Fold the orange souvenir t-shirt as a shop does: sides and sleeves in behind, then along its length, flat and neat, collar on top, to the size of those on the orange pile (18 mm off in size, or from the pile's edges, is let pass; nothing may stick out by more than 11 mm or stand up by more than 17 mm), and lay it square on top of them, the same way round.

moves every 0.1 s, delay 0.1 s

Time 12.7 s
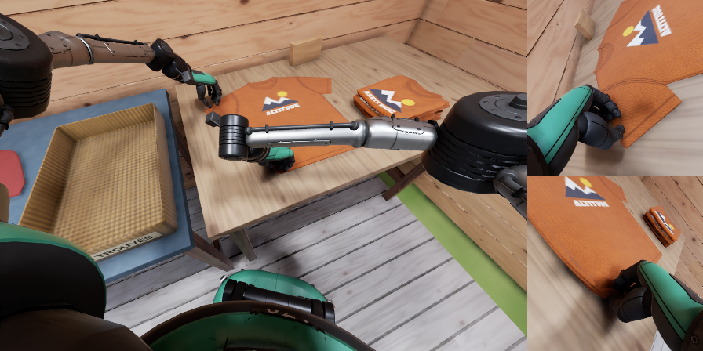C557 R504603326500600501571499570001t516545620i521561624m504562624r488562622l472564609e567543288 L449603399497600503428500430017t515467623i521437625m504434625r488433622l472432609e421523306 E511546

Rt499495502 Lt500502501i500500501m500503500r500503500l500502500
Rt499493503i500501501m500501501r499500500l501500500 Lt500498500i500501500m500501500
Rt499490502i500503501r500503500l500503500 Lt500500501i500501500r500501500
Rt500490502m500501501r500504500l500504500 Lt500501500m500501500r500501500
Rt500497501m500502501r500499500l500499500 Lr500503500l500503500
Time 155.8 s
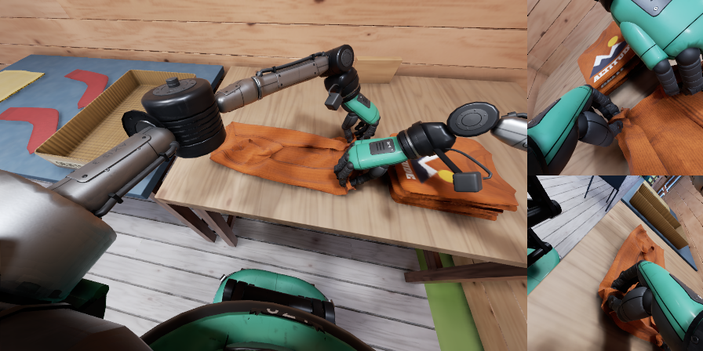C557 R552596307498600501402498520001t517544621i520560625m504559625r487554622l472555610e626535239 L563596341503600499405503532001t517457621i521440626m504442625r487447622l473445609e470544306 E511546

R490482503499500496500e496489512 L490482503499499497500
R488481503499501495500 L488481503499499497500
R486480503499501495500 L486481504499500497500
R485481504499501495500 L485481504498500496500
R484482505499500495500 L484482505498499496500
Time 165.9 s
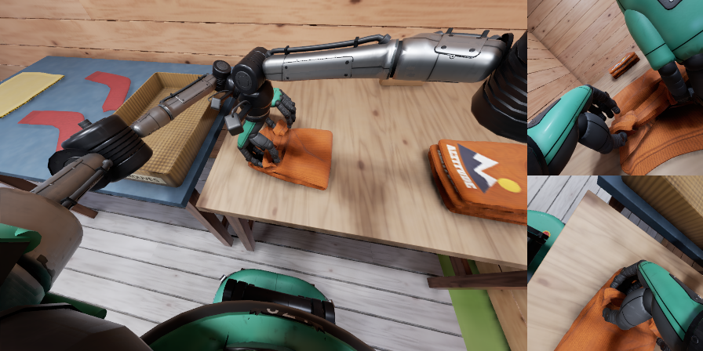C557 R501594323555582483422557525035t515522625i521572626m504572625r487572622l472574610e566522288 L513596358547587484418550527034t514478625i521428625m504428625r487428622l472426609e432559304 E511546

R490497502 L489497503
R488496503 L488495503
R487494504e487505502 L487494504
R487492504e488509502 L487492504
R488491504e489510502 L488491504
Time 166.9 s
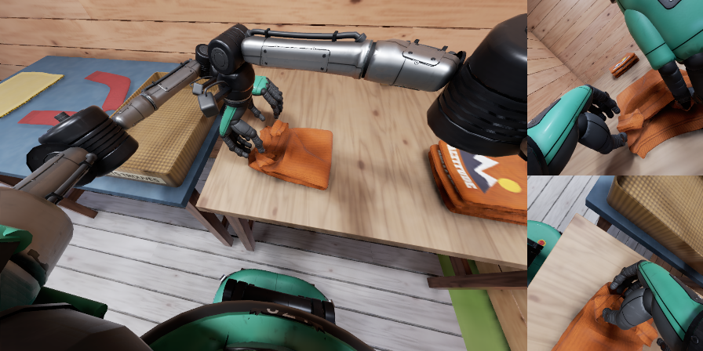C557 R491586326550585485419552525035t515522625i521572626m504572625r487572622l472574610e560528289 L503588361542589486415545528034t514478625i521428625m504428625r487428622l472426609e427554304 E511546

R497485501501500505500 L497485500501500505500
R497486500501500504500 L498486500501500504500
R499488500501500504500 L499488500501500503500
R500491500 L500490500501500503500
R501494500 L500494500
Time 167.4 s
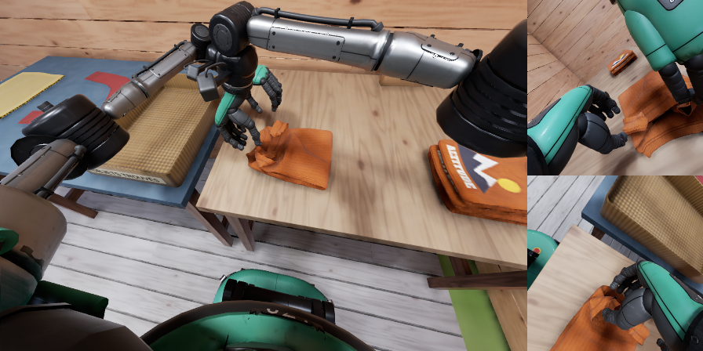C557 R490580327544589486415546526035t515522625i521572626m504572625r487572622l472574610e563527289 L501582362536593488412538529034t514478625i521428625m504428625r487428622l472426609e426550305 E511546

hold
hold
hold
R503500499501500502500t500499500i500501500m500501500r500501500l500501500 L503500498501500501500t501502500i500499500m500499500r500499500l500499500
R506500498502500505500t500498500i500502500m500502500r500502500l500502500 L505500496501500503500i500498500m500498500r500498500l500498500
R510500499502500507500m500502500r500503500l500503500 L508500494502500505500t500503500i500497500m500497500r500497500l500497500
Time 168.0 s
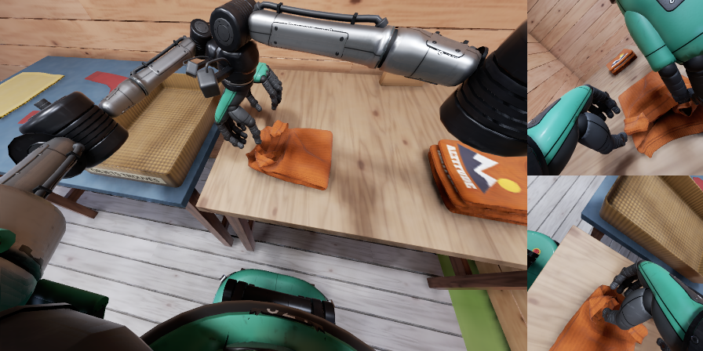C557 R491579327543590487414544527036t515521625i521572626m504572625r487573622l472575610e566527288 L502582361534593489412536529035t515479625i521428625m504428625r487427622l472425609e426549305 E511546

R512499499502500507500r500502500l500502500 L509499494502500506500i500498500l500498500
R513499498502500508500t500497500i500503500m500503500r501503500l500503500 L510499493503500506500t500503500i500497500m500497500r500497500l500497500
R514500497503500509500t500498500i500502500m500502500r501501500l500501500 L511500493503500507500i500498500e500492502
R515501497503500511500t500495500i500505500m500505500r500504500l500504500 L512501492503500509500t500504500i500496500m500496500r500496500l500496500
R516501498503500512500t500498500i500501500m500501500r500501500l500501500 L513500492503500509500t500502500i500498500m500498500r500499500l500498500
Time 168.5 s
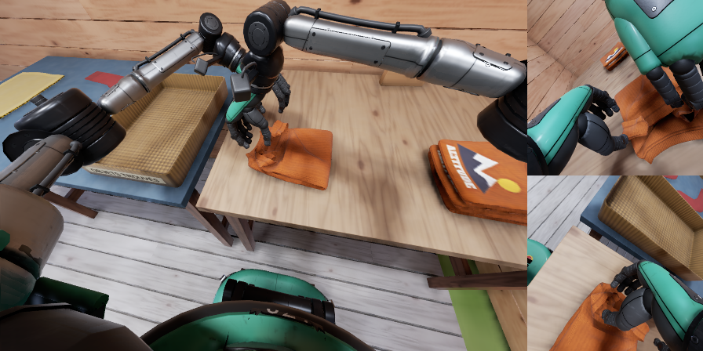C557 R496580326529595491409531528043t515518625i521576626m504576626r488576622l472578610e580531285 L506582358524597492408525531043t515482625i521424625m504424625r487423622l472421609e426546306 E511546

R516502498504500512500t500494500i500505500m500505500r500506500l500506500 L513501491503500510500t500505500i500495500m500495500r500495500l500495500
R516502498504500513500t500498500i500501500m500501500r500502500l500502499 L512502492503500510500t500502500i500498500m500499500r500498500l500498500
R514503497504500513500t500494500i500506500m500506500r500506500l501505500 L511503492503500511500t500506500i500494500m500494500r500494500l501496500
R513504498504501514500t500499500i500502500m500501500r500501500l500501500e529513481 L511503493504500511500t500502500i500499500m500499500r500498500l500499500
R511505498504500514500t500494500i500507500m500507500r500506500l500506500 L509504494504500511500t500507500i500494500m500493500r500494500l500494500
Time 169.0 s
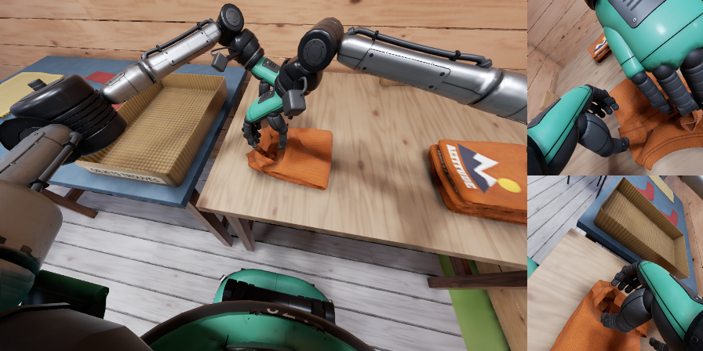C557 R503581325508600498405508530054t515512625i521581626m504581626r488582622l472584609e596538277 L512583355506600498405506532054t515488625i521418625m504418625r487418622l473416609e429543308 E511546

R510505499504500514500t500498500i500502500m500502500r500502500l500502500 L508504496504500511500t500502500i500498500m500498500r500498500l500498500
R507506498504500513500t500493500i500507500m500507500r500507500l500506499 L506505496504500511500t500507500i500493500m500493500r500493500l501497500
R505506499504500513500 L504505498503500510500l500496499
R503508499503500510500t500495500 L502506498503500508500
R502510500502500508500 L501509499502500506500
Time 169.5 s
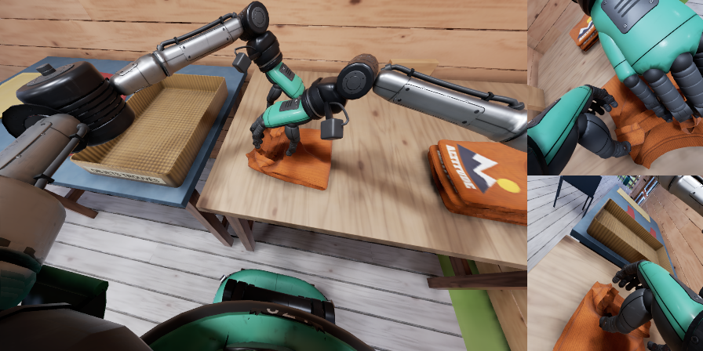C557 R506584325484599505406483529068t515506625i521589626m504588626r488589622l472591609e605547268 L514586353487599504406487531068t515495625i521411625m504411625r487410622l472410609e435540309 E511546

R501512500501500506500l500501500 L501511499502500505500
R501513499501500505500 L500513500501500504500
R501513499502500504500 L501513500501500504500
R500512499502500504500 L501511500501500503500
R500510500501500503500 L501510499501500502500
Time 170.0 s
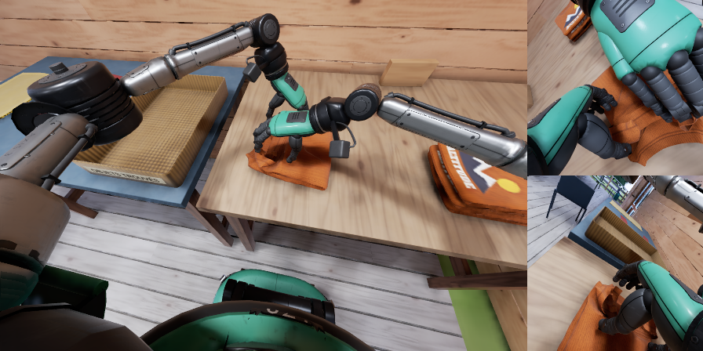C557 R506590325475597508408474529070t515504625i521589626m504589626r488590622l472591609e607552264 L514592353479598507407478531070t515496625i521411625m504410625r487410622l472408608e437541309 E511546

R500508500500500502500 L500508500501500502500e501498501
R500505500500500501500 L500505500
hold
hold
hold
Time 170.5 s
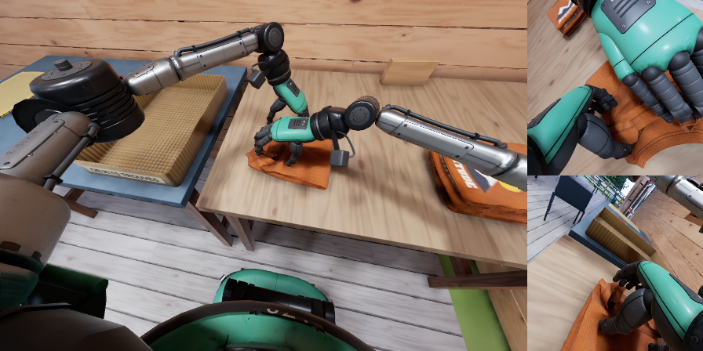C557 R506592325472596508409471529070t515504625i521589626m504589626r488590622l472591609e607554263 L514594353477597508408476531070t515496625i521411625m504410625r487410622l472408608e438540309 E511546

hold
R497499500 L497500500
R495499501 L494500501
R491500502 L491500502
R489500503e493497507 L490500503
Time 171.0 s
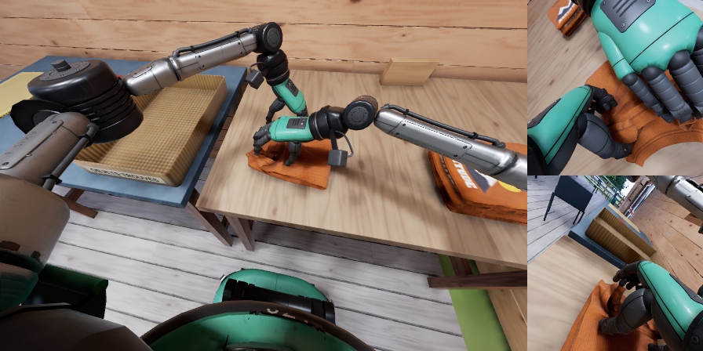C557 R505592325472596508409471529071t515504625i521589626m504589626r488590622l472591609e606554265 L513594353477597508408476531070t515496625i521411625m504410625r487410622l472408608e436540309 E511546

R487500504 L488500503
R486499504 L486499504
R486501504 L485500504
R485500504 L486500504
R485500504 L485501504
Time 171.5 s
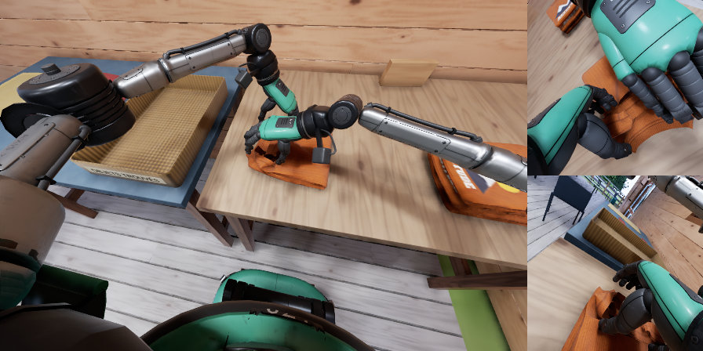C557 R498593327473596508409471529071t515504625i521589626m504589626r488590622l472591609e601554269 L506595355477597508408476531070t515496625i521410625m504410625r487410622l472408608e432540309 E511546

R485499504 L486500504
R486499503 L487500504
R488500503 L489500503
R491500502 L491500502
R493500502 L493500502
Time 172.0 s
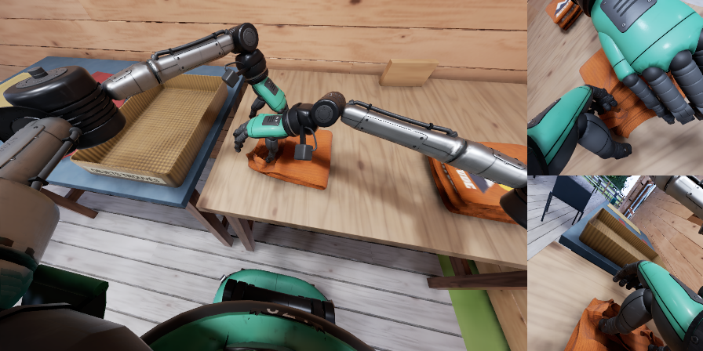C557 R491593329472596508409471529071t515504625i521589626m504589626r488590622l472591609e596554273 L500595357477597508408476531070t515496625i521410625m504410625r487410622l472408608e429541308 E511546

hold
L498500500
hold
hold
L500499500
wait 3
R497500501 L498500501
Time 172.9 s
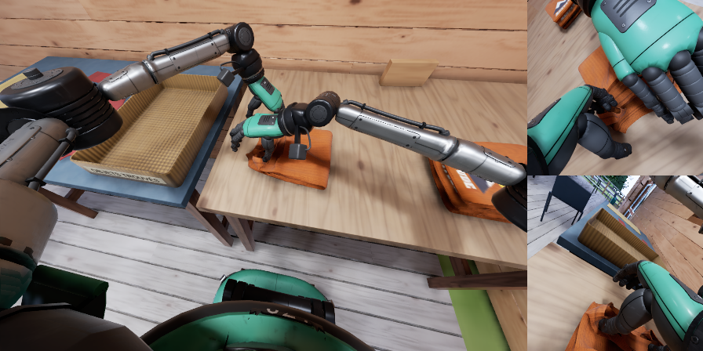C557 R490593330472596508409471529071t515504625i521589626m504589626r488590622l472591609e595554274 L498595358477597507408476531070t515496625i521410625m504410625r487410622l472408608e428541308 E511546

R494501503 L495501502
R491502504 L492502503
R489503504 L490502503
R487503504e490499507 L488502504
R485502504e488498508 L486502504
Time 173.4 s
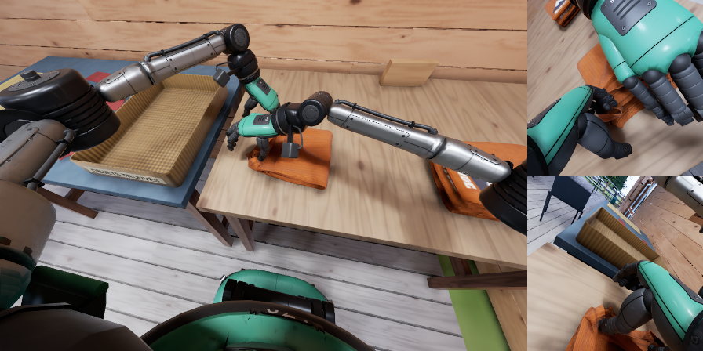C557 R485594331472596508409471528071t515504625i521589626m504589626r488590622l472591609e591555276 L495596359477597507408476531070t515496625i521410625m504410625r487410622l472408608e426541307 E511546

R484501506 L485502505
R483501505 L485501505
R484502505 L485501504
R485501504 L485501504
R486501504 L487501504
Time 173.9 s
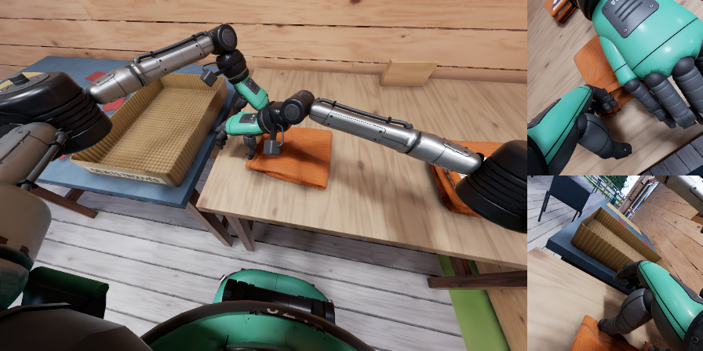C557 R478595334472596508409471529071t515504625i521589626m504589626r488590622l472591609e584555280 L487597362477597507408476531070t515496625i521410625m504410625r487410622l472408608e423542306 E511546

R487500503 L488500503
R490500503 L490500503
R492500502 L492500502
R495500501
hold
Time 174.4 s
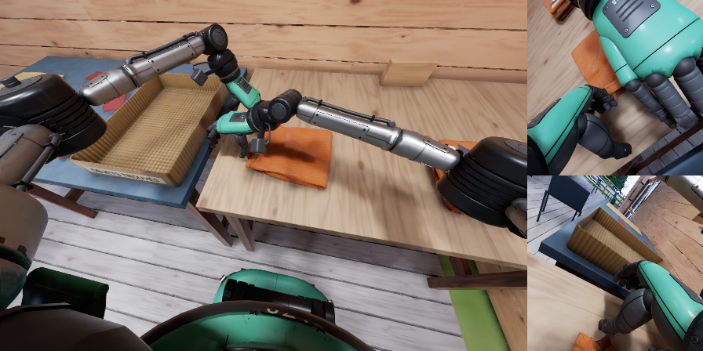C557 R473595335472596508409471529071t515504625i521589626m504589626r488590622l472591609e579555281 L483597363477597507408476531070t515496625i521410625m504410625r487410622l472408608e421542305 E511546

hold
hold
R501494500t500501500i500499500m500499500r500499500l501500500 L500495500t500499500i500501500m500501500r500501500l500501500e499494501
R500488500t500503500r500497500l500498500 L500490500t501496500i500503500r500506500l500505501
R500483500t501514500i500493500m500496499 L500485500t500499500i500502500m500502500r500501500l500501500
R500481500t500503500i500497500m500496500r500496500l500497500 L500484499t500496500i500502500r500505500l500504500
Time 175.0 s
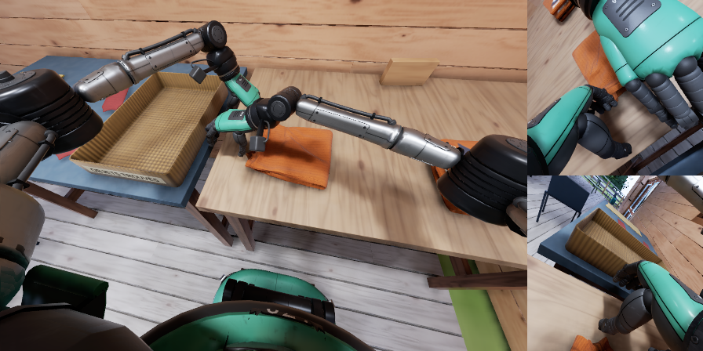C557 R473592335472596508409471529068t515505625i521589626m504588626r488588622l473589609e579553282 L483595363477597507408476531067t515494625i521412625m504411625r487413622l472412609e421539305 E511546

R501484499t500499500i500501500m500499500e502490502 L500484499t501486499i500508500m500505499r500504500l500504500
R502488497t500505499i500496500m500496500r500496500l500497500e503491501 L501485499500499500500t500497500i500505500m500505500l500503500
R505491494500499499500t500501500i500499500m500498500r500498500 L504487498t500498500i500502500m500502500
R508492491t500503500i500496500m500495500r500496500l500496500 L508489495500498501500t500493499i500505499m500505500r500503500l500502500
R512493487500499499500t500502500m500499500 L513490492t500499500i500502500m500502500
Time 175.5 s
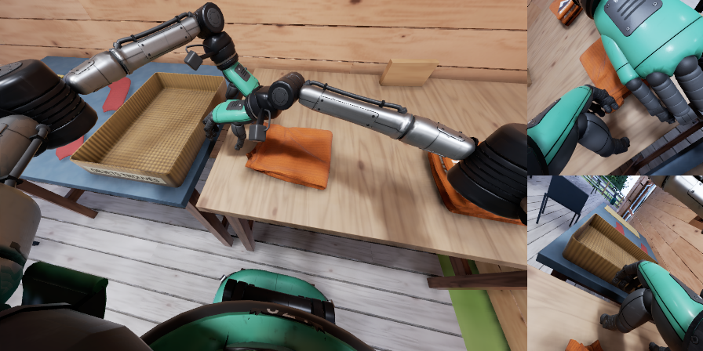C557 R474586334473596508408472528056t515513625i521584626m504583625r488584622l473585609e582550282 L484588362477597507408476530056t515488625i521417625m504416625r487417622l472415609e421537305 E511546

R516494483500499499500t501510499i500495500m500498500r500496500l500496500 L516491490500498501500t500497500i500503500r500504500l500504500
R519495479499498499500t500501500i500499500m500498500r500498500 L519492489t500489499i500507500m500505500
R520496478t500502500i500496500m500495500r500497500l500497500 L521494488500498500500t500499500i500503500r500503500l500503500
R520498478499499499500t500505500i500496500m500497500 L521495488t500495499i500503500m500502500
R519499479t501514498i500492499m500497499r500497500l500498500 L520497488500499500500t500505500i500499500m500502500r500502500l500502500
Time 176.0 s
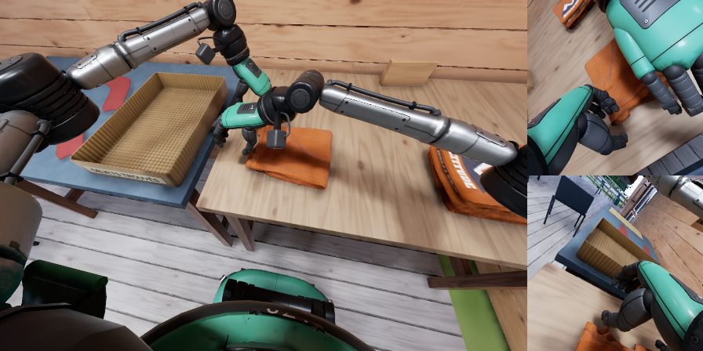C557 R482584325474596507407473526048t515516625i521580626m504579625r488579622l473580609e593549277 L492584357476597507407475527040t515479624i521425625m504422625r487422622l472420609e423536306 E511546

R517499481t499500500i500499500m500499500 L518498489501499501500
R513499485500499499500t499495500i500499500m500498500e515496491 L514499491
R508500491t499492501i500501500e508496495 L508499495500499500500
Rm500499500e503497499
hold
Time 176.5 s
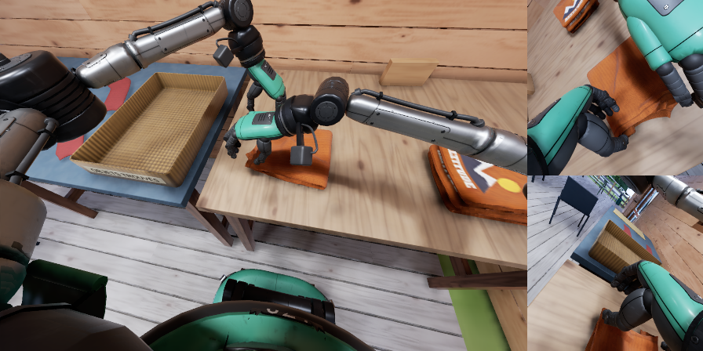C557 R489584317475597507407474525043t515518624i521576625m504576625r488577622l473579609e599548273 L499583353475597507407474525043t515482624i521424625m504424625r487423622l472421609e425536307 E511546

hold
hold
hold
B500499500
B500493500
B501480500
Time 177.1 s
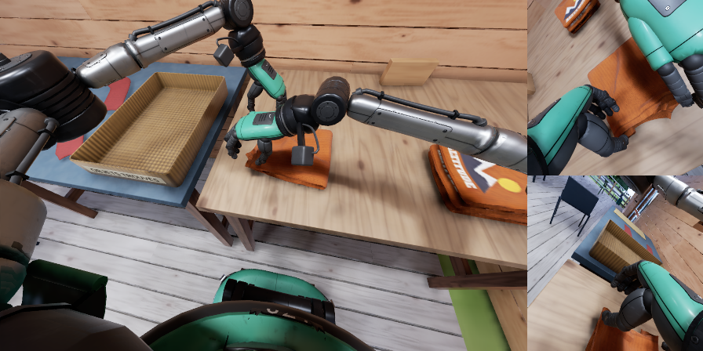C557 R489583317475597507407474525044t515517625i521576625m504576625r488577622l473579609e600548273 L499583353475597507407474525043t515482624i521424625m504424625r487423622l472421609e426536307 E511546

B503464499
B504451499
B504442498
B504436498
B504435498
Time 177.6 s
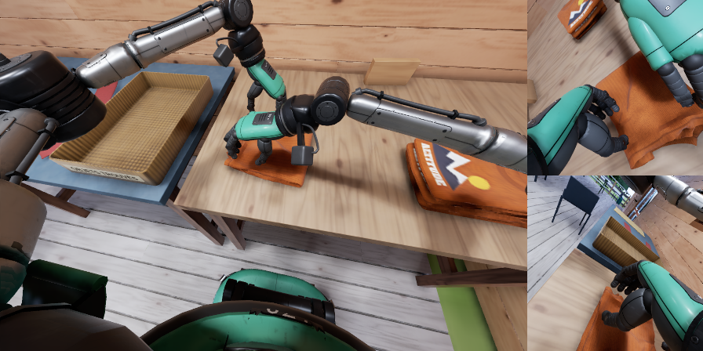C557 R489583317475597507407474525044t515517625i521576625m504576625r488577622l473579609e602548272 L499583353475597507407474525043t515482624i521424625m504424625r487423622l472421609e428536306 E511546

B504439499
B503447499
B503458499
B502472499
B501487500
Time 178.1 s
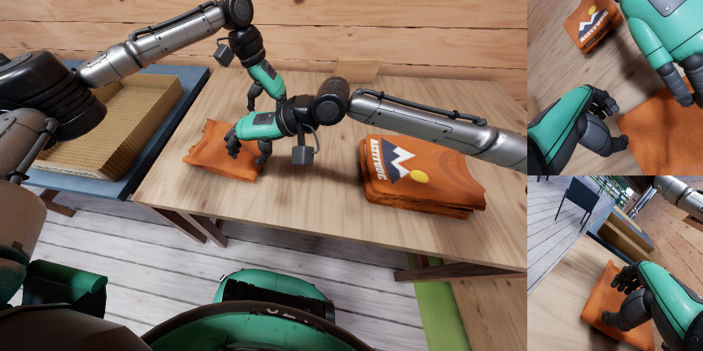C557 R489583317475597507407474525044t515517625i521576625m504576625r488577622l473579609e599548273 L499583353474596507407474525043t515482624i521424625m504424625r487423622l472421609e425536307 E511546

hold
L496500500
hold
hold
hold
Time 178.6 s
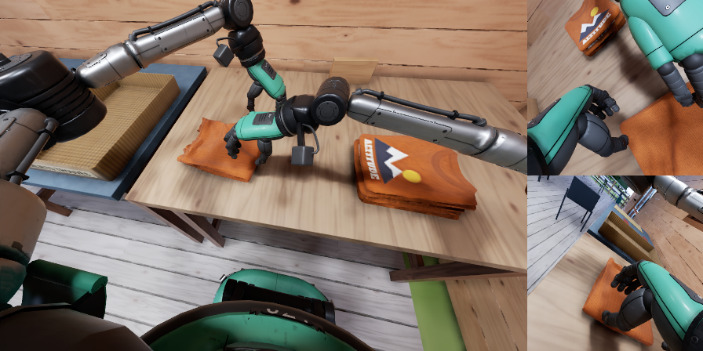C557 R489583317476597507407475525044t515517625i521576625m504576625r488577622l473579609e600548273 L499583353475597507407474525043t515482624i521424625m504424625r487423622l472421609e426536307 E511546

hold
hold
hold
hold
hold
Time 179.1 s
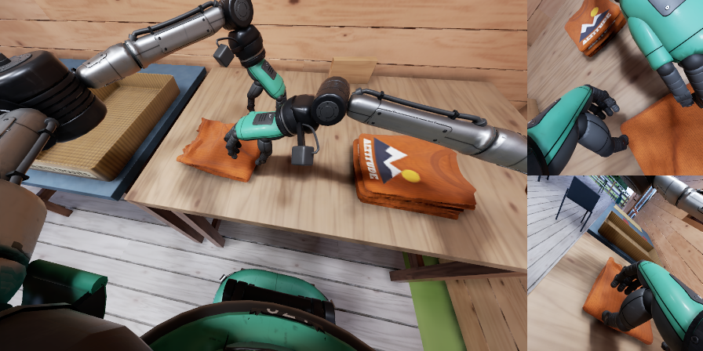C557 R489583317475597507407474525044t515517625i521576625m504576625r488577622l473579609e599548273 L499583353475597507407474525043t515482624i521424625m504424625r487423622l472421609e425536307 E511546

R500502500 L500502500
R499505500 L498505500
R498508500 L497508500
R498509500i500501500 L497510500500500499500
R498511500500500499500 L497512500
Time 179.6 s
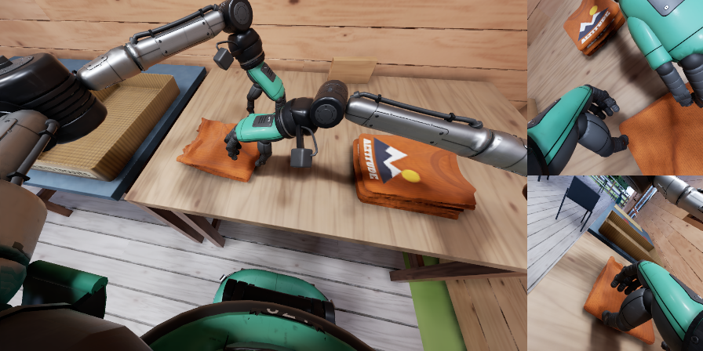C557 R489586318475597507407474525044t515517625i521576625m504576625r488577622l473579609e599549273 L498585353475597507407474525043t515482624i521424625m504424625r487423622l472421609e424537307 E511546

R498513500 L497513500
R498514500499499499500 L497514500
R499514500m500501500r500501500 L498515500500499499500i500499500
R500514501 L498515500
R499515500 L499516499
